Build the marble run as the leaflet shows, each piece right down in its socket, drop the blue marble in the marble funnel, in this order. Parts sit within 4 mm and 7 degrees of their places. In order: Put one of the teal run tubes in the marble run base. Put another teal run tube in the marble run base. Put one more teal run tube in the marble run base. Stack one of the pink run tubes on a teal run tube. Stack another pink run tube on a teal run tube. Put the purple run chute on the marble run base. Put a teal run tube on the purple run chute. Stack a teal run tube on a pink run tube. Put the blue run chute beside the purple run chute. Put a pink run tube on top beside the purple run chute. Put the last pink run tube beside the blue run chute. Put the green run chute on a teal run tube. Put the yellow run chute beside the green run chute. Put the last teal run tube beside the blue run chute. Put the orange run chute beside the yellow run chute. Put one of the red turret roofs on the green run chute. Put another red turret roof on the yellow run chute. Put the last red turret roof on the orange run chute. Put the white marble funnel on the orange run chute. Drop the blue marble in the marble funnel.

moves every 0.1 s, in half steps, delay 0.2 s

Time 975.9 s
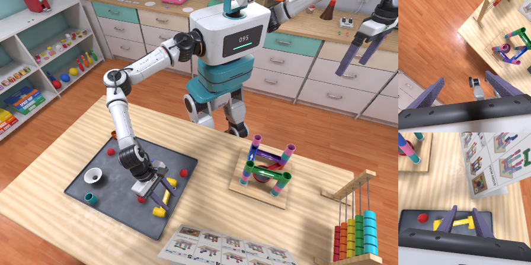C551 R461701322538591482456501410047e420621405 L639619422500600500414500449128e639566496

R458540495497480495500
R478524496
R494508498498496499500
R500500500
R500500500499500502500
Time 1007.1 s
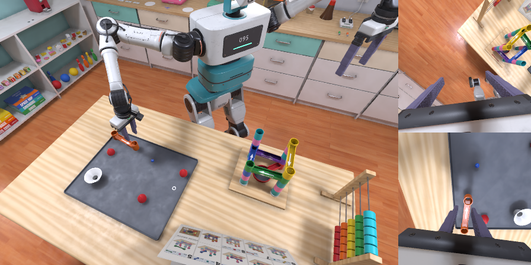C551 R405704408488599508448500415040e403601468 L639619422500600500414500449128e639566496

R480512505
hold
hold
R500500500500498500500
hold
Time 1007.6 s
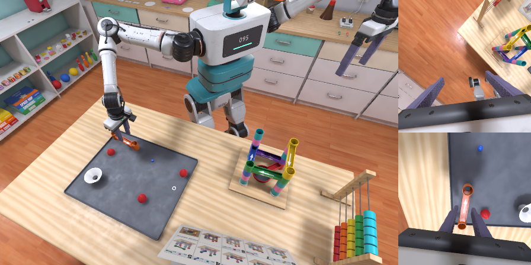C551 R399708410487599508450500413040e403602469 L639619422500600500414500449128e639566496

hold
R501520498
R501544498
R501558498
R501558498e494524476
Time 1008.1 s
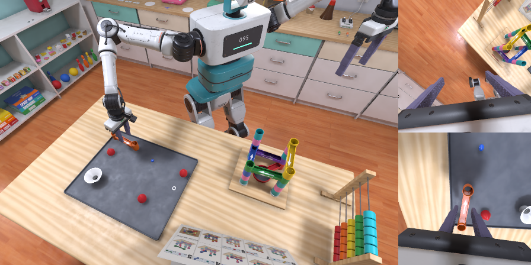C551 R399712410487599508451500413040e402603466 L640619422500600500414500449128e639566496

R501540498
R500520500
R500508500
hold
hold
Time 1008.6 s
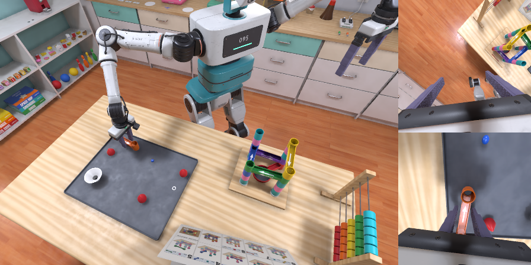C551 R399722410487599508451500413040e401607462 L639619422500600500414500449128e639566496

R500498500500502500460
hold
hold
hold
hold
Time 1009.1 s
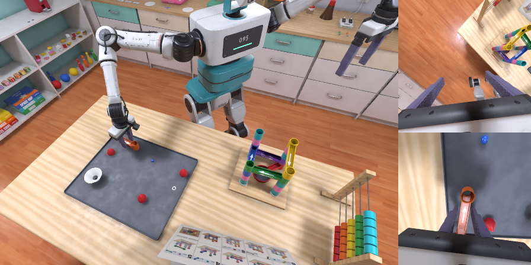C551 R399722410487599508450500413033e401607462 L639619422500600500414500449128e639566496

hold
R500496500
R500472500
R504446499498498499500
R526434495497498495500e506480531
R553434488496498493500e506486531
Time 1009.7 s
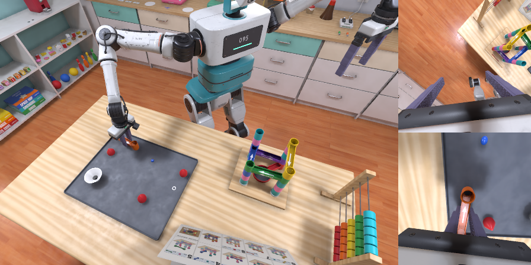C551 R399718409487599507450500413025e402604465 L639619422500600500414500449128e639566496

R579448478494498490500e503494511
R597462472494498486500e500502500
R604470470494498486500e497508489
R604472470494498486500e496512478
R602474468494498486500e495512472
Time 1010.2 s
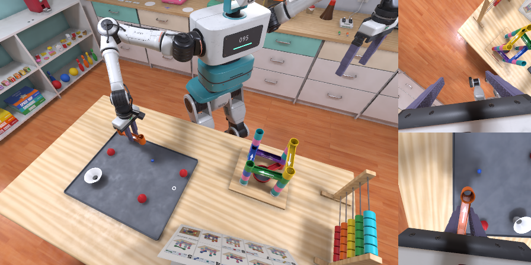C551 R415704405494600502452499412025e402602468 L640619422500600500414500449128e639566496

R602476468494498486500e495516464
R604474468495498488500e493518457
R602472468494498490500e497520443
R602472470494496490500
R602468470496496491500
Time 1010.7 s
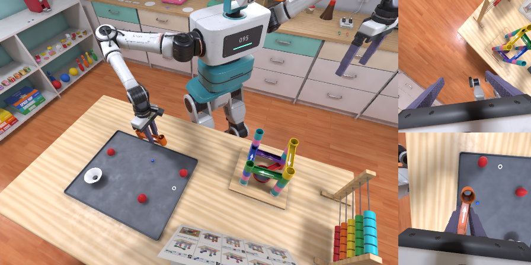C551 R446696396507600496454500411025e401607456 L639618422500600500414500449128e639566496

R599464471498498493500
R597462472498498493500
R594458474498498493500
R594454476497498495500
R591450477499498498500
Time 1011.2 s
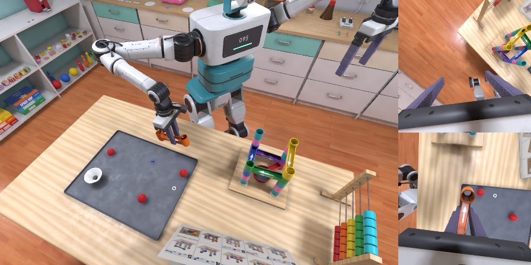C551 R473686388513599493456500410025e404611433 L639619422500600500414500449128e639566496

R590446481500498500500
R590444483500498500500
R589446487501498502500
R590448489501496502500e584492405 Le501500498
R593450492501496504500e592482413
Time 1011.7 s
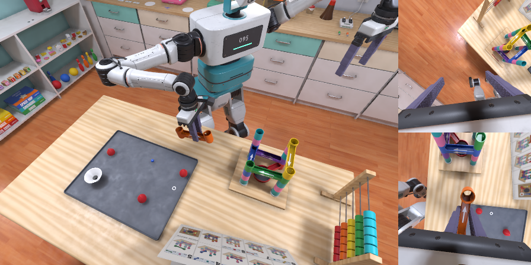C551 R498672382514599493457500410025e419614406 L639619422500600500414500449128e639566496

R594454497502498507500
R596460497504498507500
R600468498504498507500
R601476501504498509500
R601484501503496511500
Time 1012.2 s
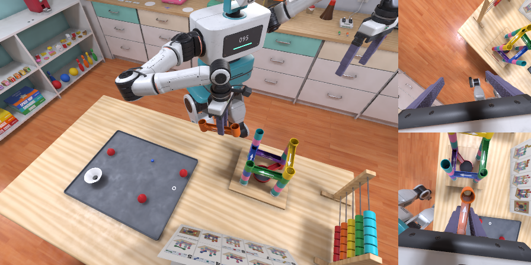C551 R524659381508600497460500409025e449609385 L639619422500600500414500449128e639566496

R604490499503496511500
R604496499504498509500e622468492
R602500499505498512500e619460505
R602504497505498512500
R601510496503498511500
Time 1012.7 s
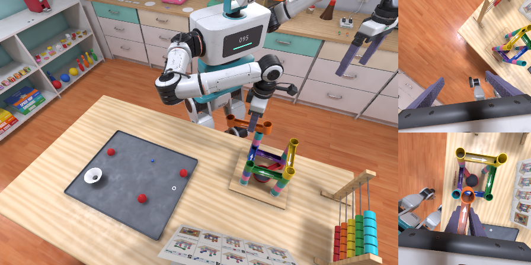C551 R549656381498600501461500408025e477604379 L639619422500600500414500449128e639566496

R586516497504498509500
R566518495502498509500
R535512495
R511504497
hold
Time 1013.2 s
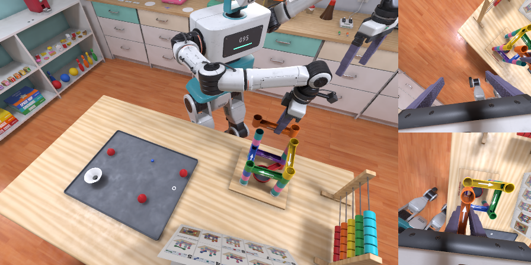C551 R574659380485599506463500407025e511601387 L640619422500600500414500449128e639566496

hold
R505508497
R512516493502500501500
R512522493
R510524494
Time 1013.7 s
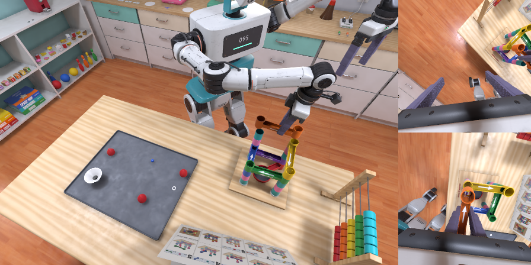C551 R575660379486599505463499407025e511602387 L639619422500600500414500449128e639566496

R505522497
R502520501
R500516500
R500514500
R500512500
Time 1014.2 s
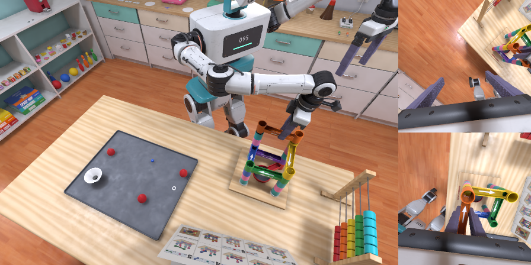C551 R577666378486599506463500407025e513605388 L639619422500600500414500449128e639566496

R500510500
R498506499
hold
hold
R500506500500500500513
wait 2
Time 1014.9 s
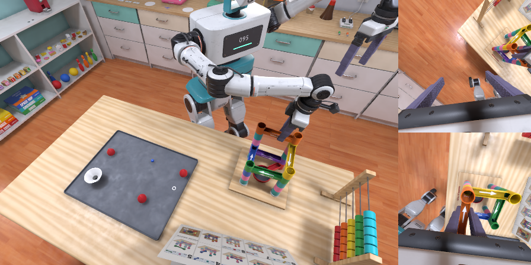C551 R577668378486599506463500407025e513606387 L639619422500600500414500449128e639566496

hold
hold
hold
R500488500
R500466500
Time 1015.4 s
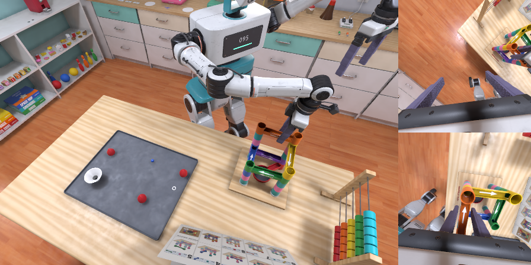C551 R577669378486599506463500407038e513606387 L639619422500600500414500449128e639566496

R490442497
R472426495499500498500e469454493
R447432490497500495500e436448483
R421450485498500493500e407462475
R405472482500502494516
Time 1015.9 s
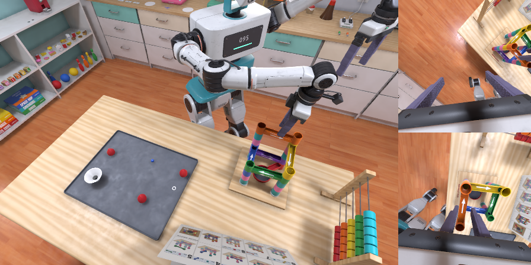C551 R571654377488599504463500407038e506597386 L640619422500600500414500449128e639566496

R400488479500502494500
R402506479497502495500
R403526482497502495500
R407542483499502496500
R411552484499502496500
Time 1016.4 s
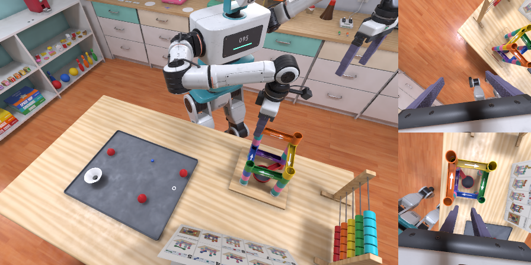C551 R548651372494600502462500408046e481596381 L639619422500600500414500449128e639566496

R414556487
R416558489499500498500
R414558489499502498500
R413558493501502498500
R413556493501500498500
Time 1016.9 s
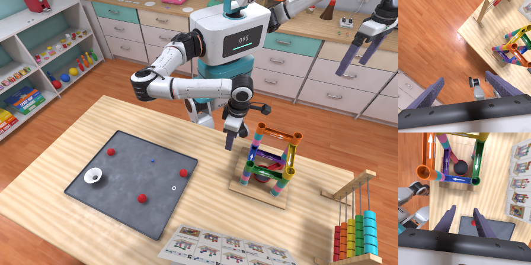C551 R521668368499600500460500408054e449607385 L639619422500600500414500449128e639566496

R412556495499500498500
R412556495498502499500
R414558495
R416560496500502500500
R418564496
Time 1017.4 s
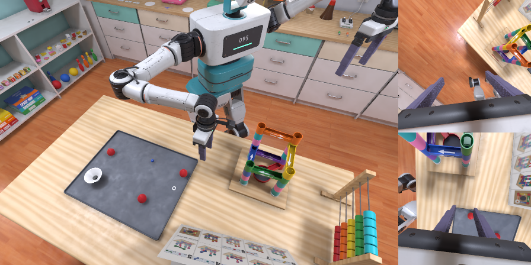C551 R497684367500600500459500409054e428614397 L639619422500600500414500449128e639566496

R424570496500502500500
R435576497
R449574496499502502500
R466562497
R482542499
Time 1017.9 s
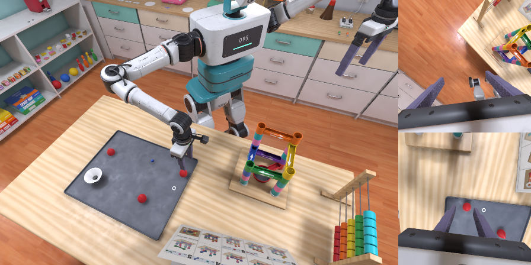C551 R478703366500600500458500409054e418617407 L639619422500600500414500449128e639566496

R494518500
R500502500500500500500
hold
hold
R499522496
R500544494
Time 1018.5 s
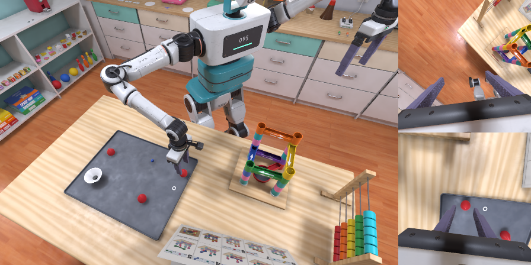C551 R476708366500600500458500409054e418617408 L639619422500600500414500449128e639566496

R499562496e516506479
R500566500
R500546500
R499522502
R500506500
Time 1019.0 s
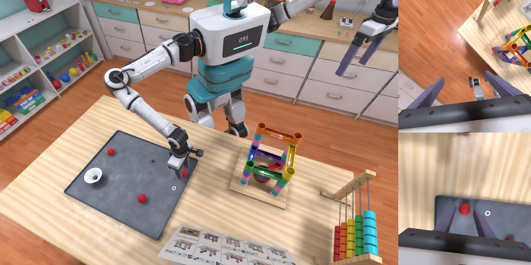C551 R476722365500600500458500409054e422619403 L639619422500600500414500449128e639566496

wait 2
R500500500500500500460
R500500500500500500460
R500500500500500500460
hold
R500500500500500500462
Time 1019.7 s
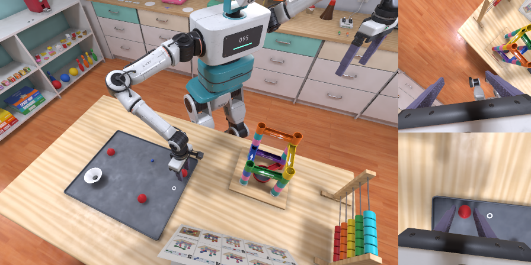C551 R476723365500600500458500409049e422620403 L639619422500600500414500449128e639566496

hold
R500494500
R500472500
R502444499
R509420498502502501500
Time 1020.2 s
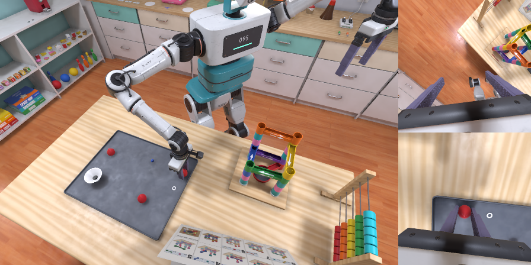C551 R476721365500600500458500409037e421619404 L639619422500600500414500449128e639566496

R517406498
R536404497501502502500
R554412494
R569422492502502501500
R577430490502504501500e549484451
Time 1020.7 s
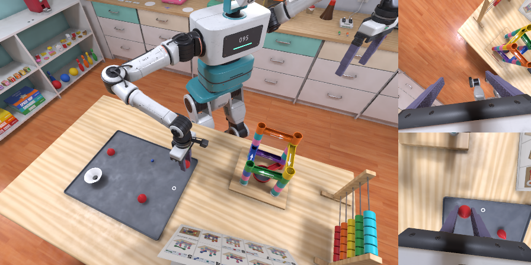C551 R483697364499600500456500410037e421616404 L639618422500600500414500449128e639566496

R584438488500504500500e560480448 Le500496500
R591446487500504500500
R592452488500504500500
R595454485500504500500
R596456483498504499500
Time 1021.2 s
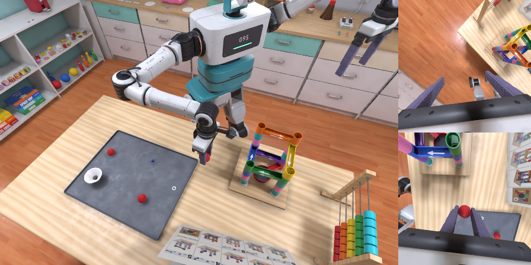C551 R504682361499600501453500412037e434612393 L639619422500600500414500449128e639566496

R596458481498504499500
R598466481499504498500e591478471
R599476479499504498500
R586490480499504498500
R568504485
